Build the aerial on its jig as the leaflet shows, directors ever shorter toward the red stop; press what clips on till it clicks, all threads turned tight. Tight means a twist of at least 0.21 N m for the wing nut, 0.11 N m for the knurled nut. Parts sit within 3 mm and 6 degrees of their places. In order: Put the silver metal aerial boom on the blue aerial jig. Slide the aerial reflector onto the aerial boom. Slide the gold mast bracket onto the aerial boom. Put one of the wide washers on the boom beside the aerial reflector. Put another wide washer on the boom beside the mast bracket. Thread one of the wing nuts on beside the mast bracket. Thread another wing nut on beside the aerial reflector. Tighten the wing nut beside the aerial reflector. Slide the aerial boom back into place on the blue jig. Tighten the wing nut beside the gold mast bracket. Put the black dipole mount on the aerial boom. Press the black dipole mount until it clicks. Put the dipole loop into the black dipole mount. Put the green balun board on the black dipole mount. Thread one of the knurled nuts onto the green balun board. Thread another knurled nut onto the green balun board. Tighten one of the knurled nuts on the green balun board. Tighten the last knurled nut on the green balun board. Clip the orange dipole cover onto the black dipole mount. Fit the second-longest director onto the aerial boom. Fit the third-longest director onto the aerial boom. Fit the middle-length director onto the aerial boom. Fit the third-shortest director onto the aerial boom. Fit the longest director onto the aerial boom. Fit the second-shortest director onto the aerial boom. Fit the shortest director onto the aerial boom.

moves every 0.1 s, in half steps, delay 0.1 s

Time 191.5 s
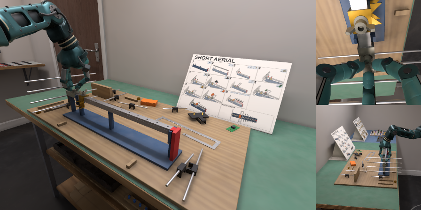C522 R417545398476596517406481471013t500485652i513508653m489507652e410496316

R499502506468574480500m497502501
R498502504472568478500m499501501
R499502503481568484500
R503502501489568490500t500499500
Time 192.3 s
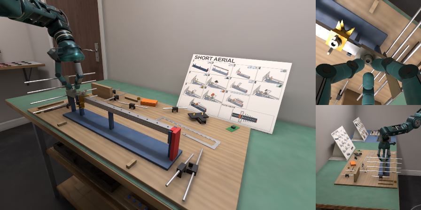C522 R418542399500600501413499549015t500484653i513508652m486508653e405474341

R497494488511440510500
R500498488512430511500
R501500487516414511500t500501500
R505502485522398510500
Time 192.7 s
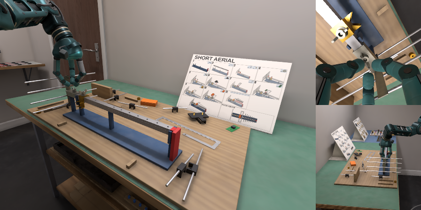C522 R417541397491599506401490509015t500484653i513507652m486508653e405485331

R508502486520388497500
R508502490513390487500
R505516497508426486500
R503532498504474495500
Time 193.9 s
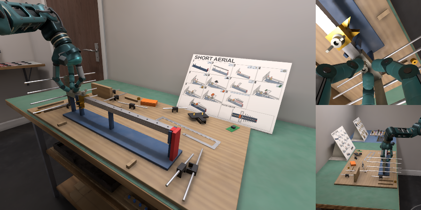C522 R417546395495600504403494524015t500483653i513507652m487508652e405487329

R497498502494560494500
Rt500503498
hold
R500498500498500501500
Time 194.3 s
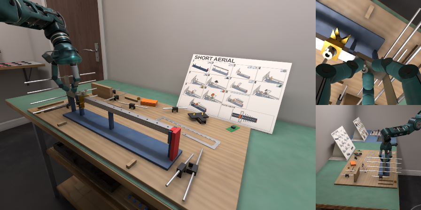C522 R417546396500600501417499556015t500484652i513507652m486508652e404476340

Rt500503499
hold
R500500500502498499500m501499500
R501500497504470502500t500503499
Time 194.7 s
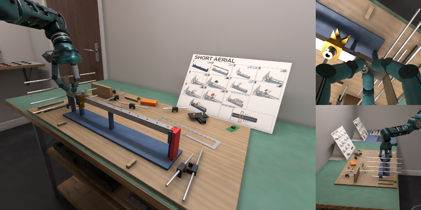C522 R417546396499600500417499556015t500484652i513507652m486508652e404474341

R502500496506434506500
R503500493511414510500t500503499
R506500494515412509500
R507500496513438506500
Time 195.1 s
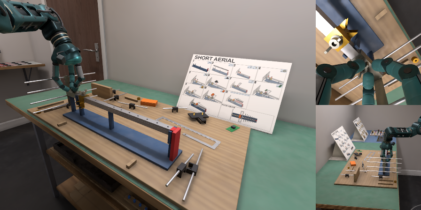C522 R417545395492600505400492505013t500486652i513507652m487507652e405488327

R503502498507472503500
Rm499500500
Rt500498500
Rt500498501
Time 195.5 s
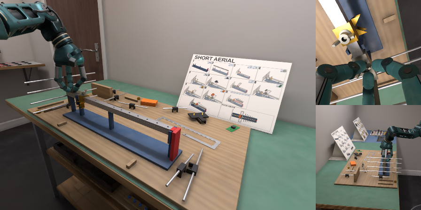C522 R418546395490599507401491492012t500487651i513507652m487507652e406491323

Rt500498501
R500498500t500498501
R499486503500496500500
R501470502501492502500
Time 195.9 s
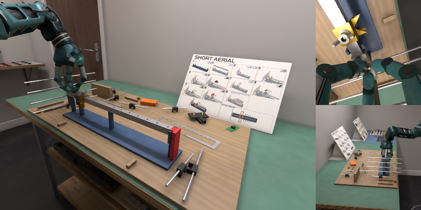C522 R418545395490599507401491491014t500484652i513507652m487508652e406491323

R505472504506468501500
R513488506512440500500
R514498510512422497500
R510500513510420494500
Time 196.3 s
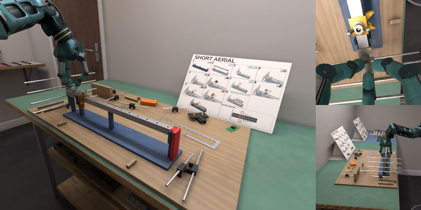C522 R419541396487599509408491463014t500484652i513507652m487508652e407493320

R505514511507444493500
R502532503
R500530500
R500514500501502502500
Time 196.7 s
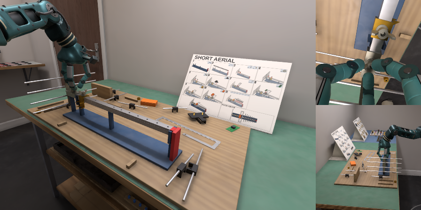C522 R420545397488599508424496435014t500484652i513507652m487508652e409496316

R502502499498524504500i501500500
R501502497495550508500i501500501
R501500497493566507500
R499500498489572502500
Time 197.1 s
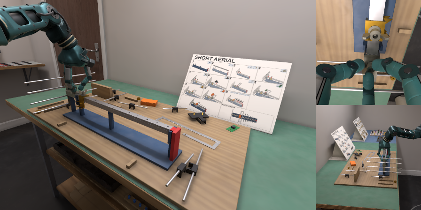C522 R420546397486599509412492454015t500484652i513508652m487508652e409495318

R499500498486572497500
R496500498485572495500
R496500498486572492500
R496498498486572492500m501499500
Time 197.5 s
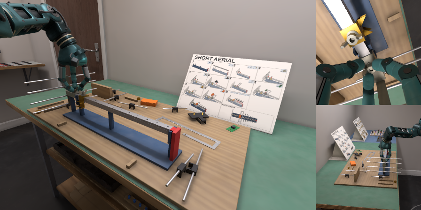C522 R420546396493600506401493511015t500484652i513508653m486508653e407487329

R496498498489572493500t500501500
R496498498491570494500
R496498498494550494500m502499499
Rm503498499
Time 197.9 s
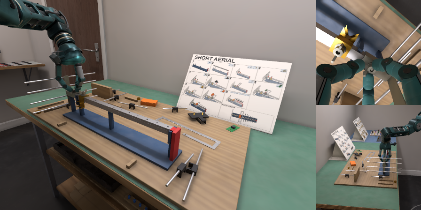C522 R420546395499600502414499552015t500485652i513508653m485509653e406478337

Ri500500499
hold
R500500500m504498498
R501502502502472503500
R503502505507434507500
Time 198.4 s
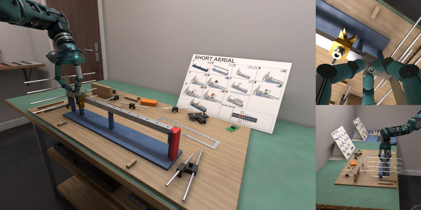C522 R420546396499600501413499550015t500485652i514508652m486508653e406477338

R503502505511412510500m504498498
R504502502515410509500
R503500501511438507500m501499500
R502500499507474503500i499500500
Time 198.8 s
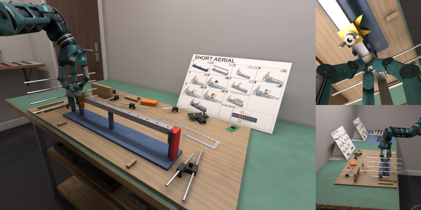C522 R420546397491599506400491498013t500485652i514508652m489506651e407487328

Rm500500501
Rm499501501
Rm498501501
hold
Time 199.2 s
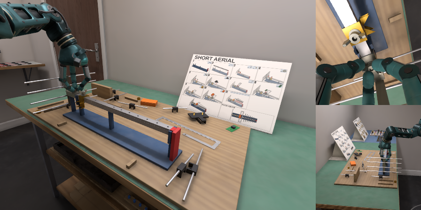C522 R420546397490599507401490492013t500485653i513508652m489506652e407490325

R500500500m498501501
R500486500500496500500t500499500m498501501
R498470501501490502500m498501500
R495472503513464509500m499500500
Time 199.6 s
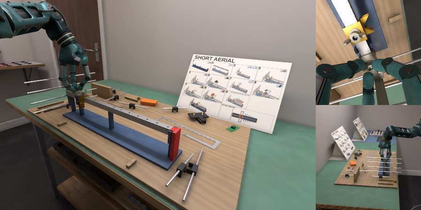C522 R420544397490599507401490491015t500484653i513508652m487508653e407490325

R489486502526432515500t500501500
R486494497529412508500
R488496496523410495500
R492512498515438490500
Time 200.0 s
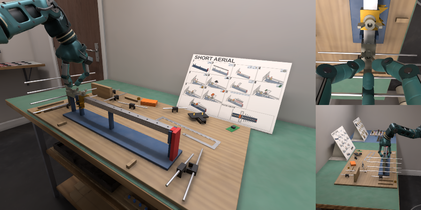C522 R418541397478597514418490444015t500485653i513508652m486508653e410496316

R496532500507474496500
R497532499
R500514500501502502500
R503502501499520510500
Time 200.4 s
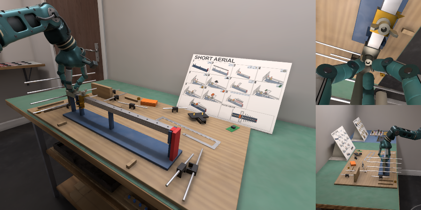C522 R417545397479597514430495429014t500485653i513508652m487508653e410498311

R504500500497544518500
R504500502491558520500
R504502502485562514500
R502502503479562504500
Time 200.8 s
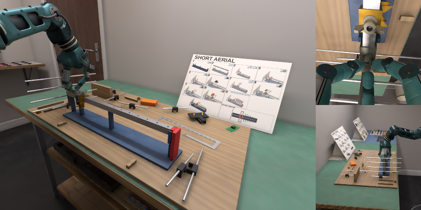C522 R417545398473594519411482458013t500485653i514508652m489507652e411496314

R501502502472562494500
R499504503470562486500t500499500
R499504503469564481500m496502501
R499502503473564479500t500498500i497498499m499501500
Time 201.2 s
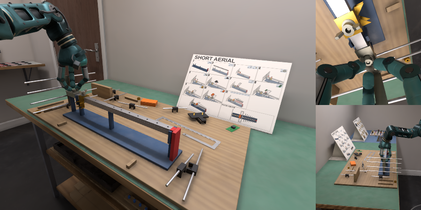C522 R418546398485598511401485498015t500486652i516509653m487507652e408491324

R499502503478564480500i496498499
R500500500484564486500i495497499
R502500499491562494500
R502500499496544498500t500499501i493496498
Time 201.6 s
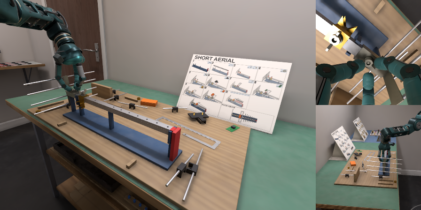C522 R418546399499600501412499548017t500485652i517510654m486508652e405473342

Rt500499501i492496497
hold
Ri491495496
hold
R498498497500482500500i490494495
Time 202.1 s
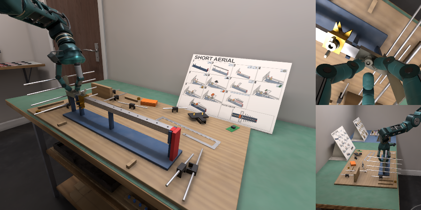C522 R419546399499600501417499555017t500484653i516509654m486508652e405469345

R495498496503458501500
R496498493509442506500i490494495
R499496494513438513500
R500498493519438516500i493496496
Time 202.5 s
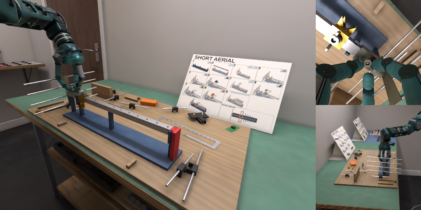C522 R418546398496600503404495527014t500483653i512507652m486508652e405483333

R500498496523440518500t500501499
R499498498518458514500t500502499i497499498
R501500502509482506500i499499499
R499500503t500503499i500500499
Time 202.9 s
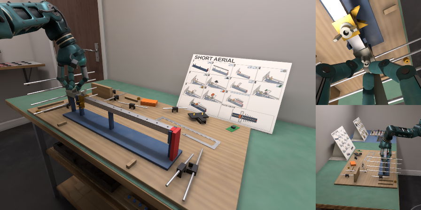C522 R418545397482598512402483491012t500483653i508505650m486508652e408491323

Ri501500501
Ri501501501
Ri504502502
Rt500500499i506504502m499501500
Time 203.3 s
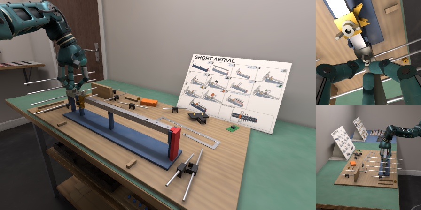C522 R418545398482598512402483491011t500485652i509505650m486508652e408491323

Rt500493500i513507503m494504500
Rt500489500m492505500
Rm491505500
Rt500497500m491505501
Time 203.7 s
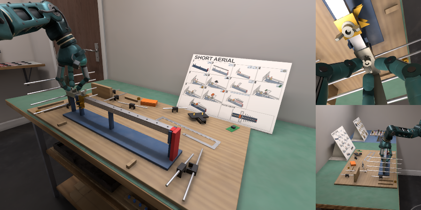C522 R418545397482598512402483491024t500479652i519511653m485509651e408491323

Ri500500499m491505502
Rm491505502
Rm491505503
hold
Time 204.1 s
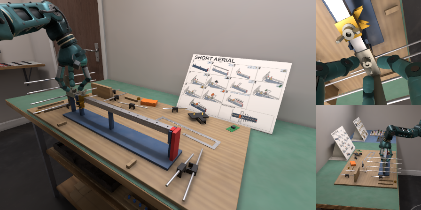C522 R418545397482598512402483491031t500476652i521512652m481511651e408491323

Rm492505502
Rm492504502
hold
hold
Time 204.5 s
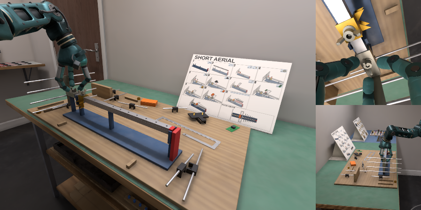C522 R418545397482598512402483491033t500476652i521512652m477513653e408491323

R497482502503494501500m495503501
R496466500506482501500t500502500i498499500m500500501
R499472494511448495500t500507501i496498501m507496500
R500492486515414486500t500504500i496498500m505497499
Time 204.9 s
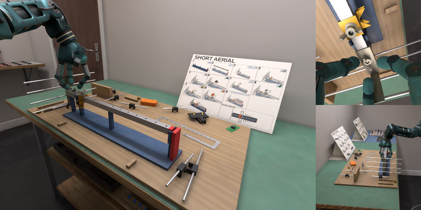C522 R417541397480597513403483482032t500477652i520511652m478513653e409493320

R504502483508394476500t500505500i496498500m506497499
R507504489503398470500t500501499i498499499m502499499
R507518496501436478500t500510496i488493494m513493494
R504534500501476490500t500502500i498499500m502499500
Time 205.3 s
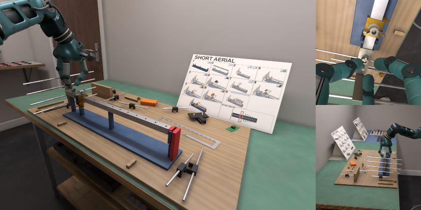C522 R419541394489599507436498423020t500482652i516509652m484509652e409498312

R502528499t500505498i492496496m508496496
R500510500501504502500t500509496i488493493m512493493
R498502497500530507500t500511494i487492492m513492492
R497500495499556513500t500511495i490494494m511494494
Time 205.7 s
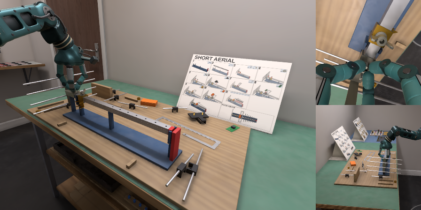C522 R419546395490599507437500422001t500488650i506504648m494504647e409498312

R494500494494570513500t500512494i489494493m511494493
R492500495492574510500i488493493m511493493
R491500494489576505500i489494494m510494494
R489500493484576501500t500509495i491495495m508495495
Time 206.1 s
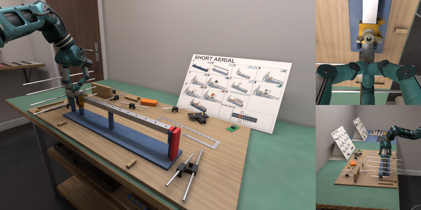C522 R419546395487599510408492461000t500489650i506504648m495503648e408495318

R487500494482576497500t500507497i493496497m506497497
R486500492482576494500t500506498i496498498m503498499
R486500492483576492500t500505498i498499499m502499499
R483502492486570492500t500504498i500500499m499500500
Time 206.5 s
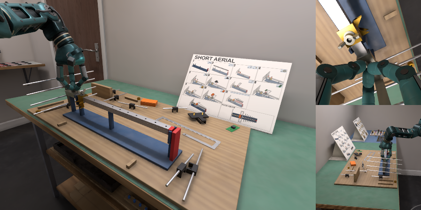C522 R419545396493599507401492507002t500487651i506504649m494504649e406488327

R485502491490546495500t500499501i507504504m493504504
hold
Ri505503503m494504504
Rt500504498m494503503
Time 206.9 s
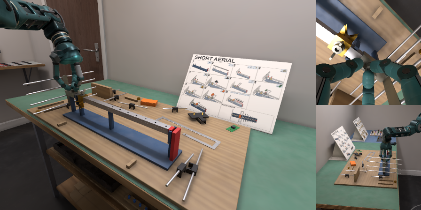C522 R418545395499600502408498539013t500482654i512507652m490506651e404481335

Rm494503503
R499502503500500500500
Rt500503498m493504503
Rt500504499
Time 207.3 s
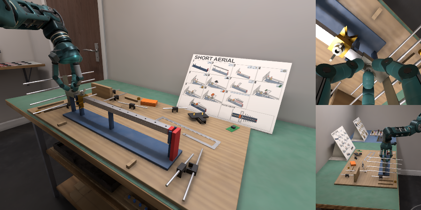C522 R418545395499600502408498539013t500484653i513508653m489506651e404481335

Rm493504504
Rt500503499
Rm493504504
R493506504
